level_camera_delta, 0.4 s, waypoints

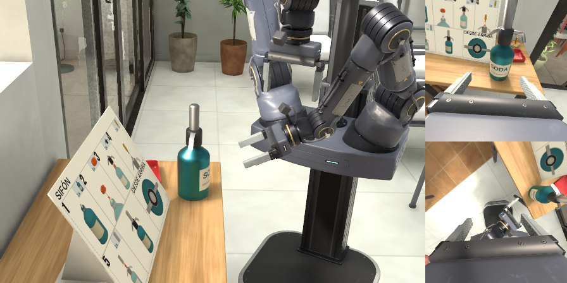R 197 404 1141, 0 100 0, -88 0 47, 110. L 109 632 1260, -91 41 -5, -6 -1 100, 110. Base. Camera 773, 1 43 90, 100 -3 0

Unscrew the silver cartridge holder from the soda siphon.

R500500500 L474525515498503504500 B500500500
